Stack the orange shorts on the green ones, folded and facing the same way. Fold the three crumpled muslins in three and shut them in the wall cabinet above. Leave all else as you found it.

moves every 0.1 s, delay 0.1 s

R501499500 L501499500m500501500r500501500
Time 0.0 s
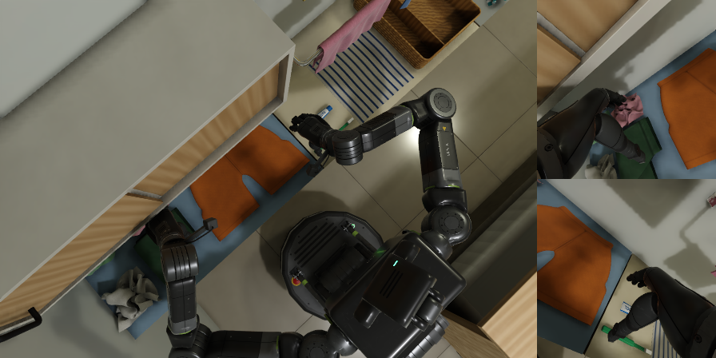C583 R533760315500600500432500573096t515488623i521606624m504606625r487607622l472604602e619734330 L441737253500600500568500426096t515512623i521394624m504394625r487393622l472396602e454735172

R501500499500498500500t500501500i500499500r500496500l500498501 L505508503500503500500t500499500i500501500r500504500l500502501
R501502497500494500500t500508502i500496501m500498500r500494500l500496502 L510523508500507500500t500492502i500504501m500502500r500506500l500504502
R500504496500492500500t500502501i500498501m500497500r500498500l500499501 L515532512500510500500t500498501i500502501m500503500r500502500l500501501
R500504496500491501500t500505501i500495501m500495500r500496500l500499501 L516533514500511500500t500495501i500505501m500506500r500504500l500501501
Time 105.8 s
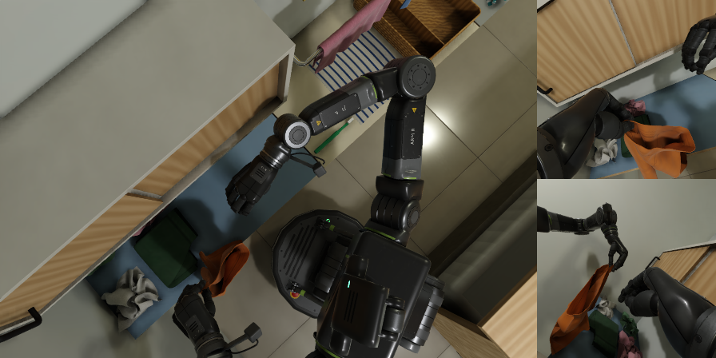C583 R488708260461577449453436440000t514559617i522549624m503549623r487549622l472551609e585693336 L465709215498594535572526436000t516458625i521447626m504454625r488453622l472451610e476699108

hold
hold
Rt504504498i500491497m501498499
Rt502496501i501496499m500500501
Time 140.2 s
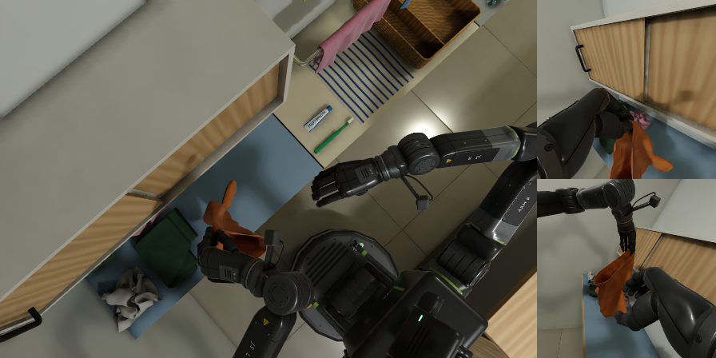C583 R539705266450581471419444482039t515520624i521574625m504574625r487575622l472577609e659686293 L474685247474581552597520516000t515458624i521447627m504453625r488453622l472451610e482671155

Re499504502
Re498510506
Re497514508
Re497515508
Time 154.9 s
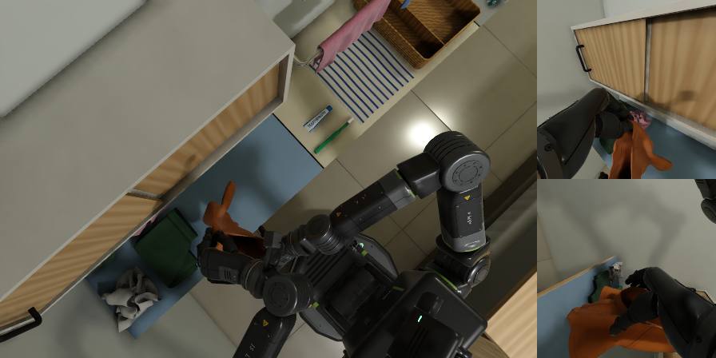C583 R494729236436570531456500410083t515497625i521595626m504594625r487596622l472600604e597668282 L474685247474581553597520516000t515458624i521447626m504454625r488453622l472451610e482671155

Ri500496500m500495500r500496500
Ri500496500m500495500r500495500l500503499
Ri500496500m500495500r500495500
Ri500496500m500495500r500495500
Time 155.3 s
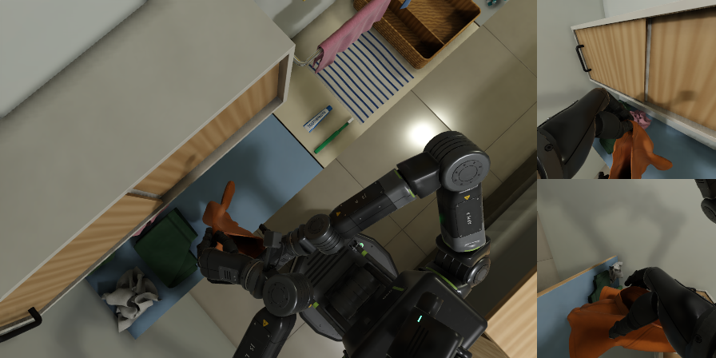C583 R494729236436570531456500410082t515492624i521590626m504588625r487591622l472604602e597668282 L474685247474581553597520516000t515458624i521447626m504454625r488453622l472451610e482671155

Ri500496500m500495500r500495500
Ri500496500m500495500r500495500
Ri500496500m500495500r500495500
Ri500496500m500495500r500495500
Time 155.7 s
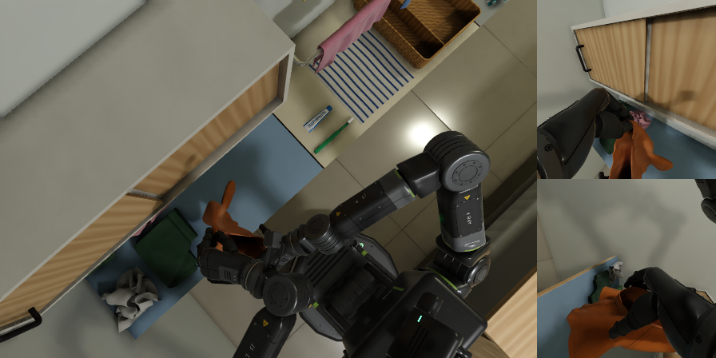C583 R494729236436570531456500410076t515492624i521585626m504582625r487585622l472603603e597668282 L474685247474581553597520516000t515458624i521447626m504454625r488453622l472451610e482671155

Ri500496500m500495500r500495500
Ri500495500m500495500r500495500
Ri500495500m500495500r500495500
Ri500495500m500495500r500495500
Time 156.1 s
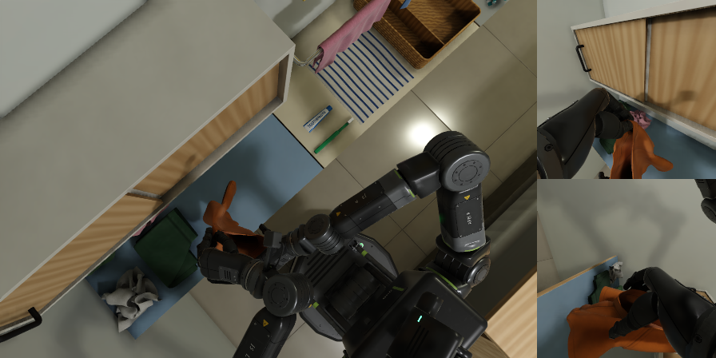C583 R494729236436570531456500410070t515492624i521580626m504575625r487578622l472603603e597668282 L474685247474581553597520516000t515458624i521447626m504454625r488453622l472451610e482671155

Ri500494500m500495500r500495500
Ri500494500m500495500r500495500
Ri500494500m500495500r500495500
Ri500494500m500495500r500495500
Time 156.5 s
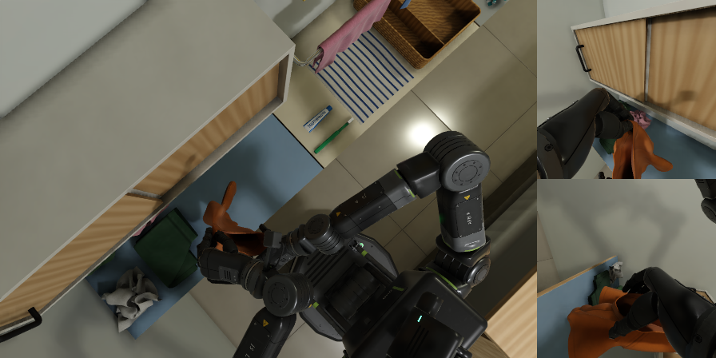C583 R494729236436570531456500410064t515492624i521572626m504569625r488572622l472603603e597668282 L474685247474581553597520516000t515458624i521447626m504454625r488453622l472451610e482671155

Ri500494500m500495500r500495500
Ri500494500m500495500r500495500
Ri500494500m500495500r500495500
Ri500494500m500494500r500495500
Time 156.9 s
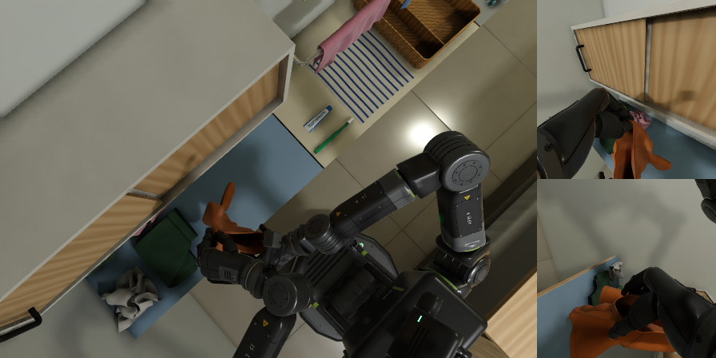C583 R494729236436570531456500410057t515492624i521565626m504563626r488566622l472603603e597668282 L474685247474581553597520516000t515458624i521447626m504454625r488453622l472451610e482671155

Ri500494500m500494500r500494500
Ri500494500m500494500r500494500
Ri500493500m500494500r500494500
Ri500493500m500494500r500494500
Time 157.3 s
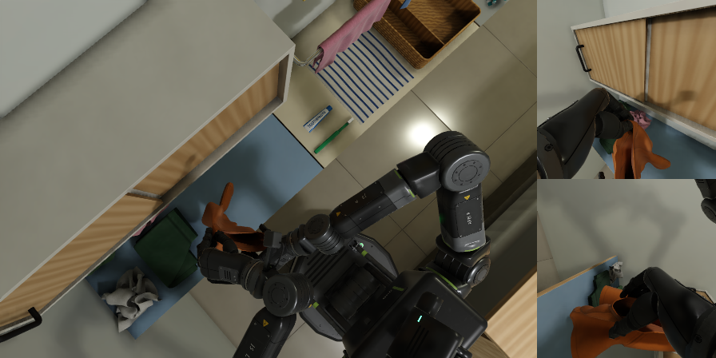C583 R494729236436570531456500410049t515492624i521557626m504555626r488558622l472603603e597668282 L474685247474581553597520516000t515458624i521447626m504454625r488453622l472451610e482671155

Ri500493499m500494500r500494500
Rt500501500m500499499r500493500l500499500
Rt500514502i499493497m500497498r500494499
Rt501527502i499488494m500495496l500498501
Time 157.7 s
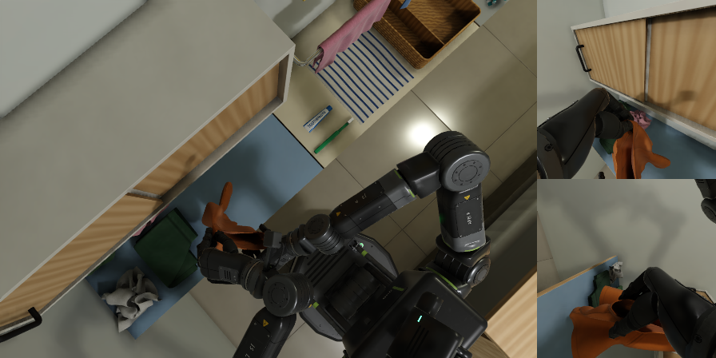C583 R494729236436570531456500410041t515493624i521549625m504549626r488551622l472602603e597668282 L474685247474581553597520516000t515458624i521447626m504454625r488453622l472451610e482671155

Rt501534500i499486493m500492496l500497502
Rl500497501
Rt501517496i499494497m501495498
Rt502524490l499501500
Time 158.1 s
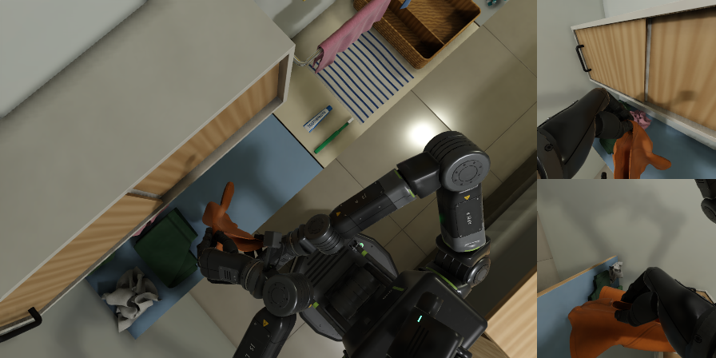C583 R494729236436570531456500410002t516522626i520537620m504542621r488547621l473597606e597668282 L474685247474581553597520516000t515458624i521447626m504454625r488453622l472451610e482671155

Ri499494497m500498500l500490503
Rl500490504
Rt503519494
hold
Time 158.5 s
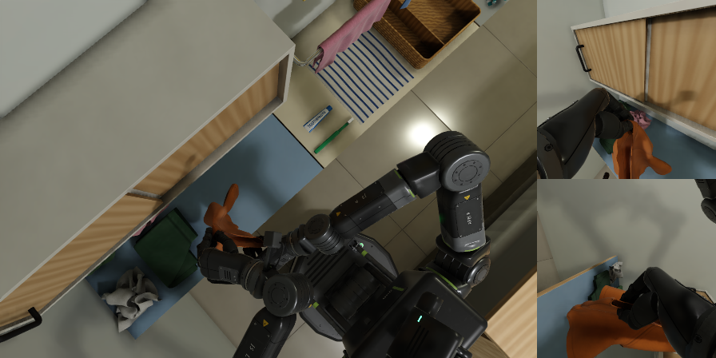C583 R494729236436570531456500410000t515527623i520540622m505540621r488547621l472591608e597668282 L474685247474581553597520516000t515458624i521447626m504454625r488453622l472451610e482671155

Rl500501500
hold
hold
hold
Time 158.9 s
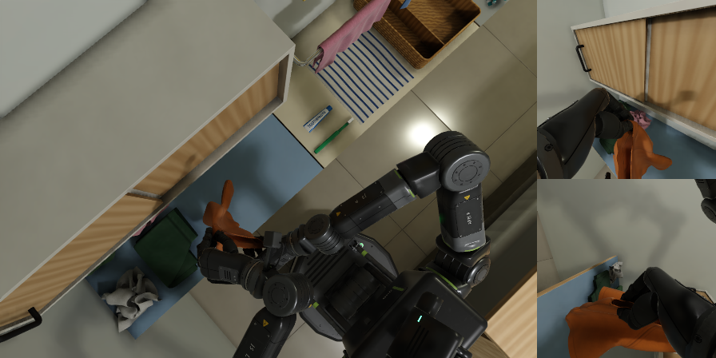C583 R494729236436570531456500410000t515527623i520540622m504541622r488547621l472588610e597668282 L474685247474581553597520516000t515458624i521447626m504454625r488453622l472451610e482671155

hold
hold
hold
hold
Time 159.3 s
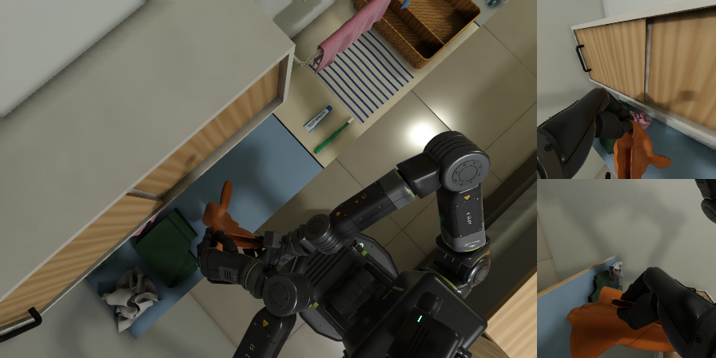C583 R494729236436570531456500410000t515527623i520540622m504541622r488547621l472588610e597668282 L474685247474581553597520516000t515458624i521447626m504454625r488453622l472451610e482671155

hold
hold
hold
hold
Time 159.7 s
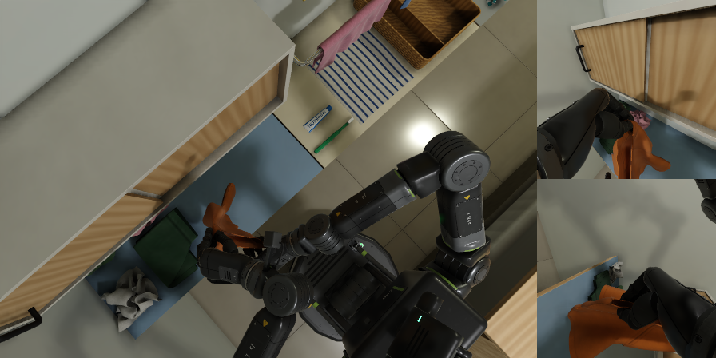C583 R494729236436570531456500410000t515527623i520540622m504541622r488547621l472588610e597668282 L474685247474581553597520516000t515458624i521447626m504454625r488453622l472451610e482671155

hold
hold
hold
hold
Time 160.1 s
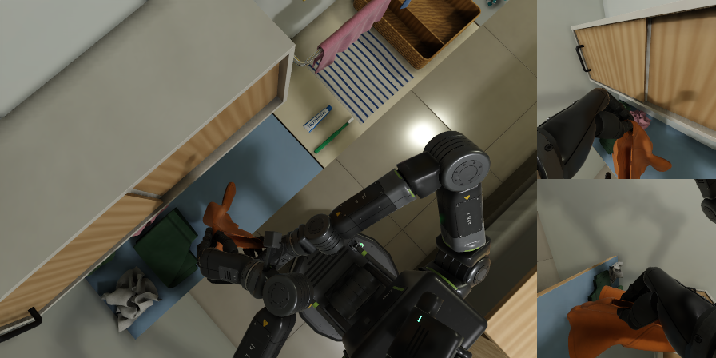C583 R494729236436570531456500410000t515527623i520540622m504541622r488547621l472588610e597668282 L474685247474581553597520516000t515458624i521447626m504454625r488453622l472451610e482671155

hold
hold
hold
hold
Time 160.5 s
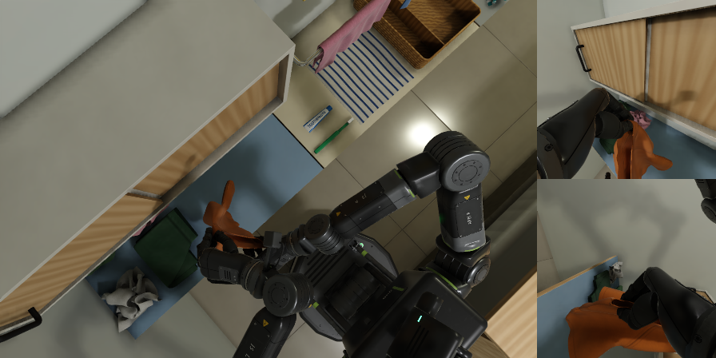C583 R494729236436570531456500410000t515527623i520540622m504541622r488547621l472588610e597668282 L474685247474581553597520516000t515458624i521447626m504454625r488453622l472451610e482671155

hold
hold
hold
hold
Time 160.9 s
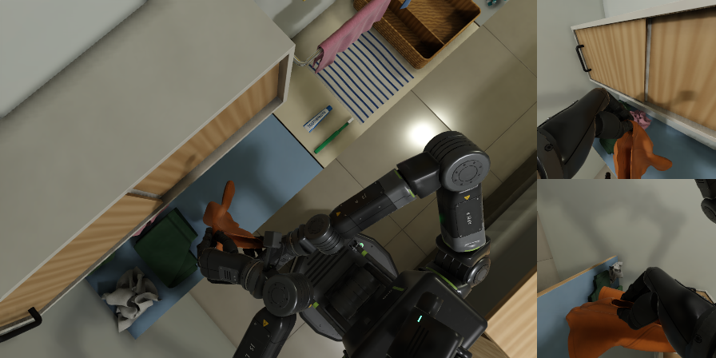C583 R494729236436570531456500410000t515527623i520540622m504541622r488547621l472588610e597668282 L474685247474581553597520516000t515458624i521447626m504454625r488453622l472451610e482671155

hold
hold
hold
hold
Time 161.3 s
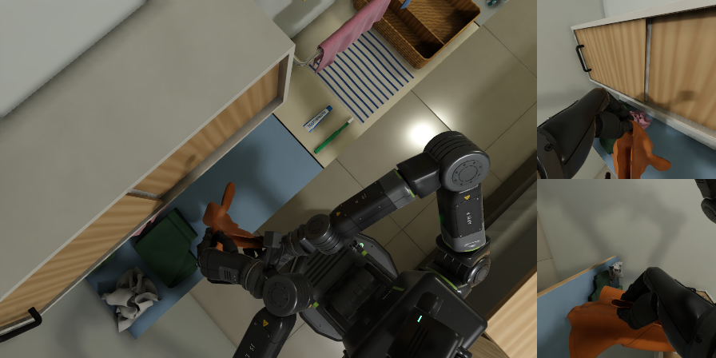C583 R494729236436570531456500410000t515527623i520540622m504541622r488547621l472588610e597668282 L474685247474581553597520516000t515458624i521447626m504454625r488453622l472451610e482671155

hold
hold
hold
hold
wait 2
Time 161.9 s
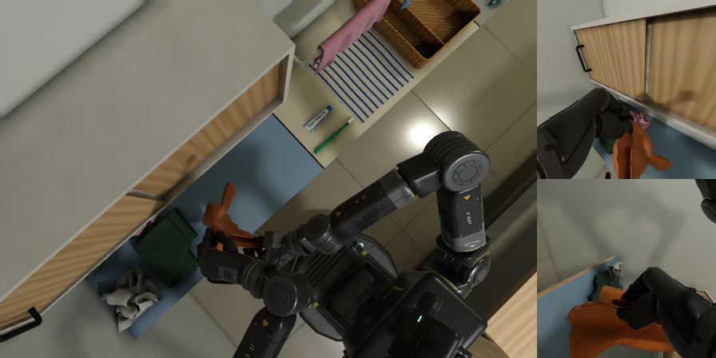C583 R494729236436570531456500410000t515527623i520540622m504541622r488547621l472588610e597668282 L474685247474581553597520516000t515458624i521447626m504454625r488453622l472451610e482671155

hold
hold
hold
hold
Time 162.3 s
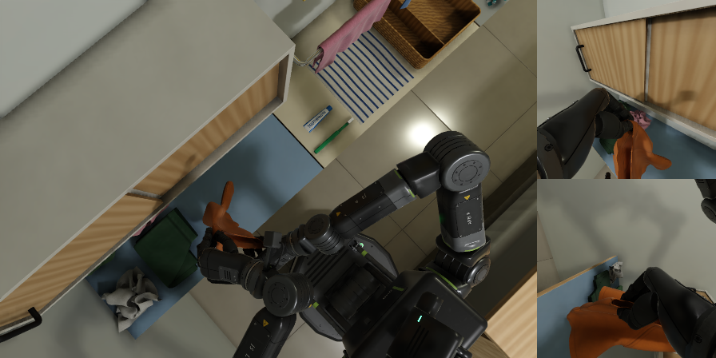C583 R494729236436570531456500410000t515527623i520540622m504541622r488547621l472588610e597668282 L474685247474581553597520516000t515458624i521447626m504454625r488453622l472451610e482671155

hold
hold
hold
hold
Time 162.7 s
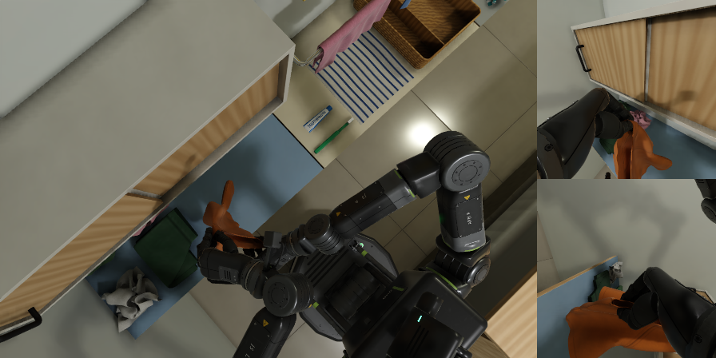C583 R494729236436570531456500410000t515527623i520540622m504541622r488547621l472588610e597668282 L474685247474581553597520516000t515458624i521447626m504454625r488453622l472451610e482671155

hold
hold
hold
hold
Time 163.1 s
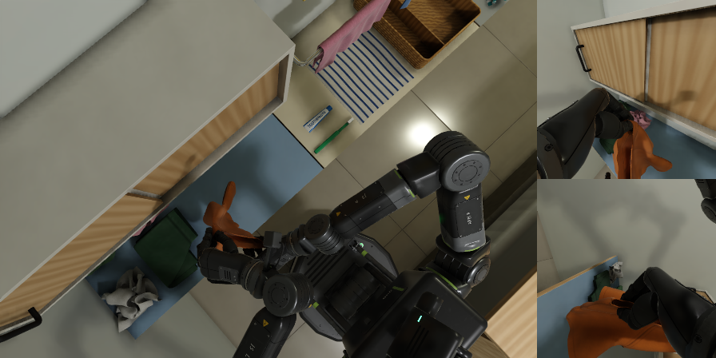C583 R494729236436570531456500410000t515527623i520540622m504541622r488547621l472588610e597668282 L474685247474581553597520516000t515458624i521447626m504454625r488453622l472451610e482671155

hold
hold
R505496505498500499500 L500499499499503500500
R509492510496501498500 L498500498497506500500
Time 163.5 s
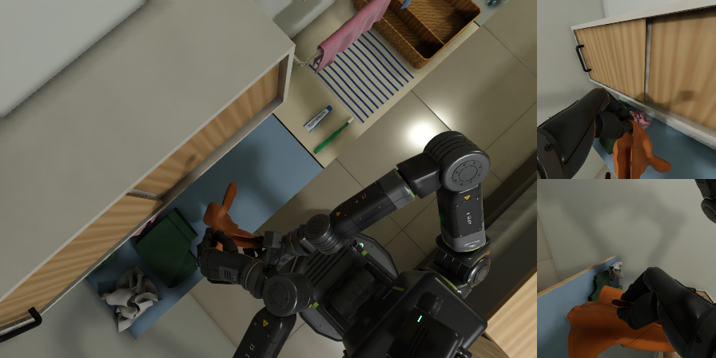C583 R494729236436570531456500410000t515527623i520540622m504541622r488547621l472588610e597668282 L474685247474581553597520516000t515458624i521447626m504454625r488453622l472451610e482671155

R511490513495502497500 L497501498497508500500
R511490513494502497500 L498501499497508500500
R510491513494501497500 L499501498497507500500
R510491514495501497500 L499502498497507501500
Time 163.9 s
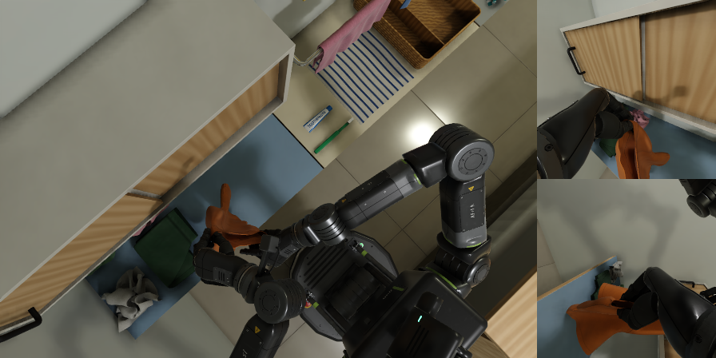C583 R498726241440575527454495411000t515527623i520541622m504541622r488547621l472588610e602673289 L473686246480583551598521505000t515458624i521447627m504454625r488453622l472451610e480674152

R510491514495502497500t503518494 L499503499497508501500
R509491513495502497500e511509509 L500502499497508500500
R509491513495501497500e511509509 L501502499496508500500
R509492514496501498500 L501503499496507501500
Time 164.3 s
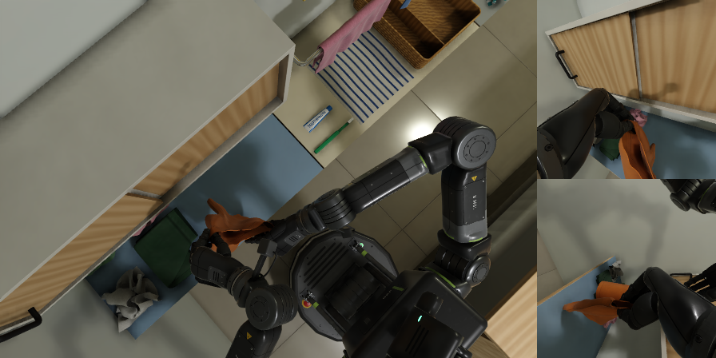C583 R502723247443579523452490413000t515527623i520541622m504541622r488547621l472588610e607678294 L472687246485586549598521493000t516458624i521447627m504454625r488453622l472451610e478676149

R509492514497501498500 L501504500497507501500
R509492514497500498500 L502505501497508501500
R509491515496500499500 L503505501496508501500
R509491515496500499500 L503505500496508501500
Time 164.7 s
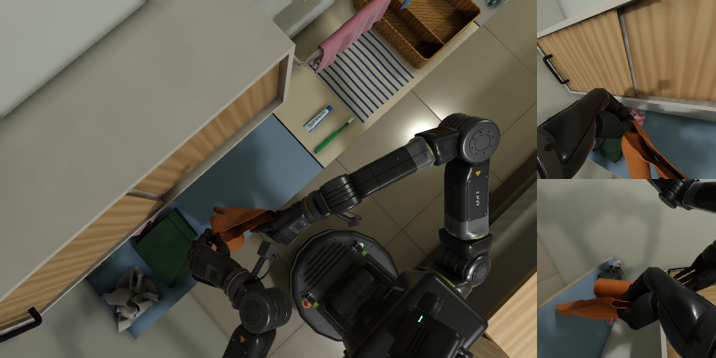C583 R505720252446582519451488414000t515527623i521541622m504541622r488547621l472588610e612683298 L472689245489588547596521483000t516458624i521447627m504454625r488453622l472451610e477678147

R509491515496500498500 L504505500496508501500
R509492515497501498500 L504506500497508501500
R508493515497501499500 L504507501497508501500
R508492514497500499500 L504508501496508501500
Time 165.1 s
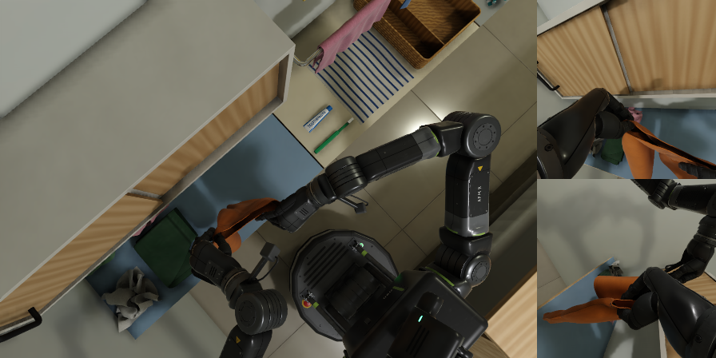C583 R509717259448584514450483415000t515527623i521541622m504541622r488547621l472588610e616687301 L474693246493590542593522469000t516458625i521447627m504454625r488453622l472451610e476680146

R507493514496500498500e507503502 L504507501496508501500
R507493514496501498500e507503502 L504507500496508501500e499502497
R507493513497501499500 L505507500497508502500
R506494513497501499500r500499500 L505507500497508503500
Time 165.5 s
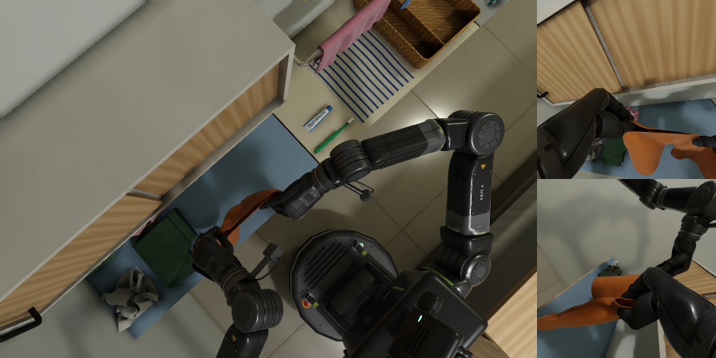C583 R512714265450586510449480416000t514528623i521541622m504541622r487548622l472588610e619689302 L475697247496593537588521457000t516458625i521447627m504454625r488453622l472451610e475682146

R506495513496501498500 L505508501497508504500
R506495513496502499500r501495497 L505509501496509504500
R506495513497502499500r501494497 L506509501496509504500
R506495514497502499500 L506509500497509504500
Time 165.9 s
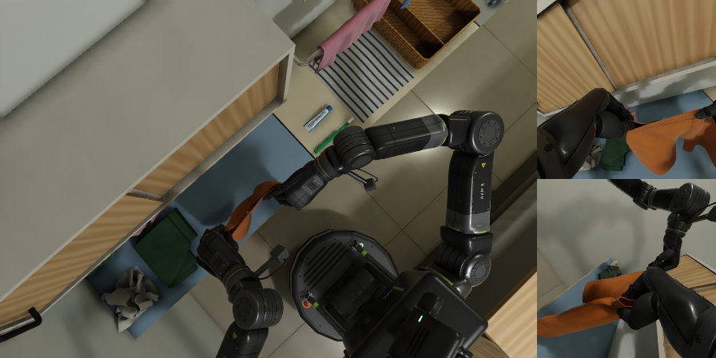C583 R514712270452587506448477418000t514528623i521541622m504542623r487550623l473589609e621692303 L478701247496594533581523446000t516458625i521446627m504454625r488453622l472451610e474683145

R505495514497503499500 L506509500497509504500
R505495514496503499500 L506510500496508504500
R505495514496503499500 L506511500496508504500
R505495514496503500500 L506511499497508503500
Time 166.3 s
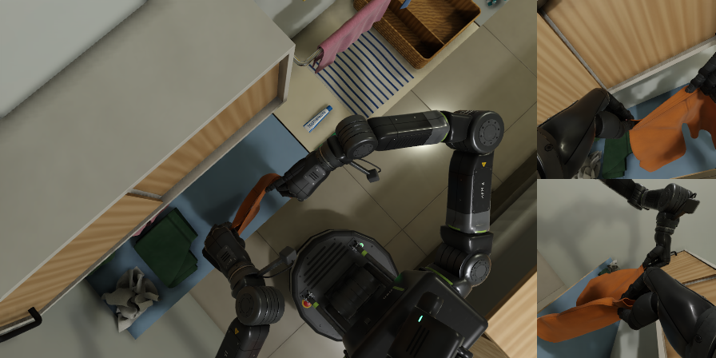C583 R515711274454589502447475419000t514528623i521541622m504543623r487551623l473589609e622693304 L481705249495595530572524435000t517458625i521446627m504454625r488453622l472451610e473685146

R504496510498503500500 L503507498498505502500
Re505497499 L500502497
hold
hold
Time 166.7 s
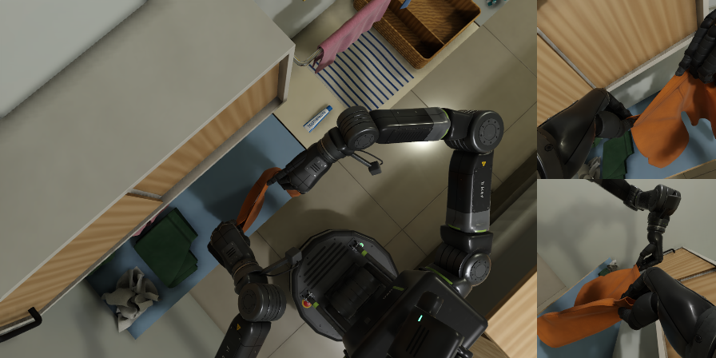C583 R516710277455589500446473420000t513529622i521541622m504544624r487551623l473589609e622694304 L483708250494596528566524429000t521455624i520445627m505458623r488453622l472451610e473686147

hold
hold
hold
hold
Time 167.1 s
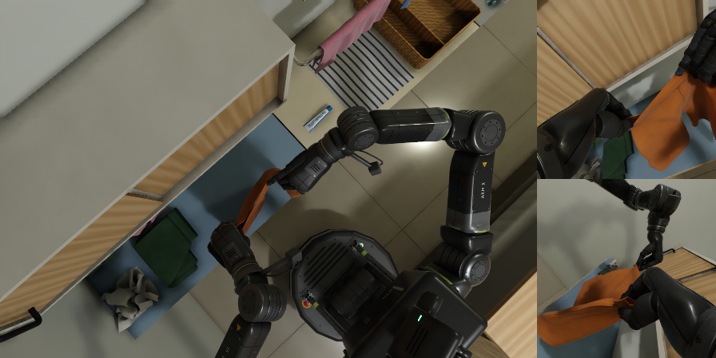C583 R516710277455589501446473420000t513529622i521541622m504544624r487551623l473589609e622693304 L483708249494596528566524429000t521455624i520445627m505459623r488453622l472451610e473686147

hold
hold
hold
hold
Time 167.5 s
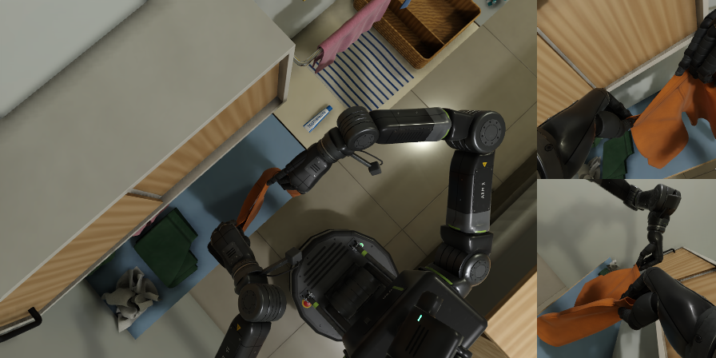C583 R516710277455589501446473420000t513529622i521541622m504544624r487551623l473589609e622693304 L483708249494596528566524429000t521455624i520445627m505459623r488453622l472451610e473686147

hold
hold
hold
hold
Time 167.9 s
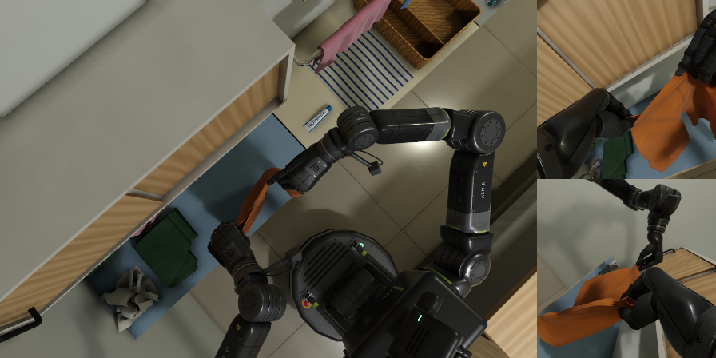C583 R516710277455589501446473420000t513529622i521541622m504544624r487551623l473589609e622693304 L483708249494596528566524429000t521455624i520445627m505459623r488453622l472451610e473686147

hold
hold
hold
hold
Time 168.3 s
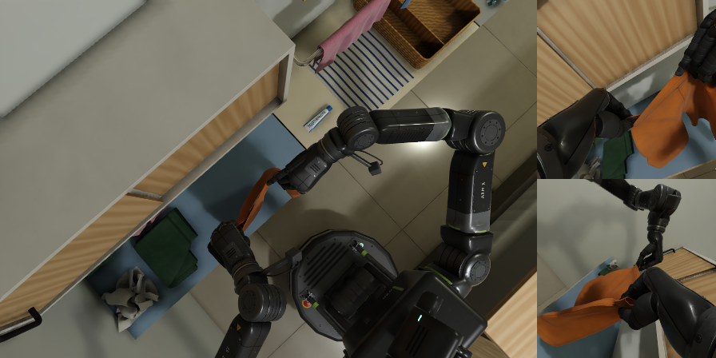C583 R516710277455589501446473420000t513529622i521541622m504544624r487551623l473589609e622693304 L483708249494596528566524429000t521455624i520445627m505459623r488453622l472451610e473686147

hold
hold
hold
hold
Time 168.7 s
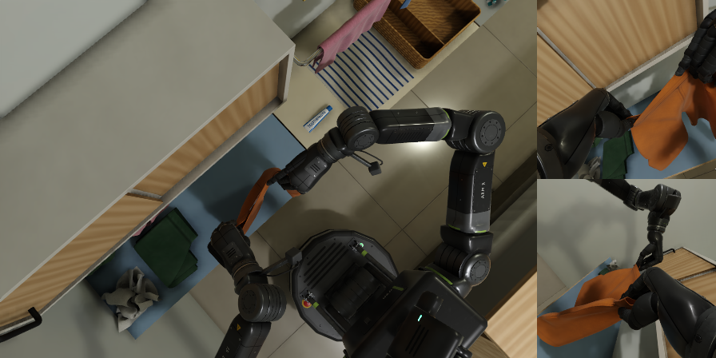C583 R516710277455589501446473420000t513529622i521541622m504544624r487551623l473589609e622693304 L483708249494596528566524429000t521455624i520445627m505459623r488453622l472451610e473686147

hold
R501496496497505498500 L498499497500500500500
R501495489494508495500 L499499498501500499500
R500495486493509494500 L499499498502501498500t499472485
R500495485493509494500 L499499498502501498500
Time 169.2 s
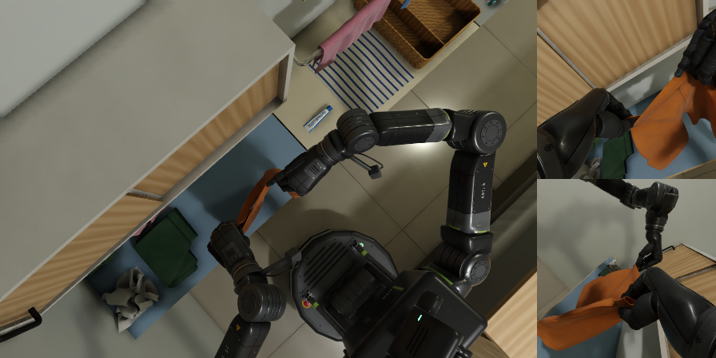C583 R516709275459591499441473424000t513529622i521541622m504543623r487548622l472588609e622691303 L483708250495596528566524429000t520455624i520445627m505459623r488453622l472451610e472687146

R499496484494508494500 L500499499502501498500e500501498
R499497485494508494500 L501499500502501498500e501499499
R498497487494508495500 L501499500502501498500
R497498488493508495500 L500499500502500498500
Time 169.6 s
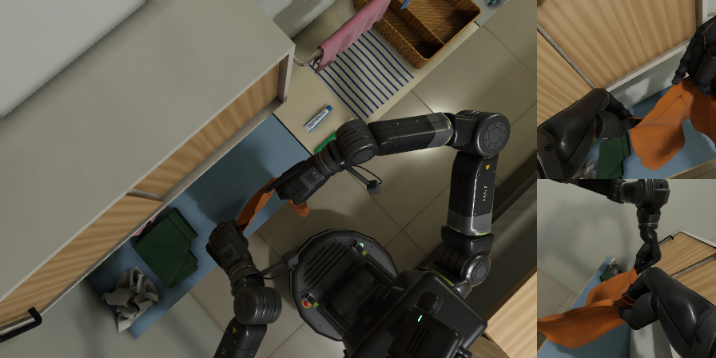C583 R516708269467594495430472434000t513529622i521541622m504542623r488544620l472588610e621687301 L483708250498595531565524428000t520455624i520445627m505459623r488453622l472451610e472688145

R497498488493508496500 L499499500503500498500
R497498488493508497500 L498499499503501498500
R498498489493509498500 L499499499503501499500
R498499490493509498500e501490495 L499499499503501499500
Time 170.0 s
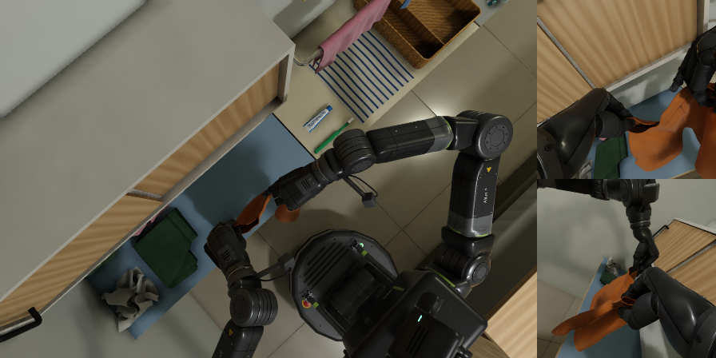C583 R514708264472595488421470446000t513529622i521541622m504542623r488544620l472588610e620684300 L482708250502594534566525429000t520455624i520445627m505459623r488453622l472451610e471689143

R498499491494509498500 L499499499503501498500
R497499490494508498500 L498498499503501498500
R496499490493508498500 L498499499503501498500
R495499492493509497500 L498499500503501498500
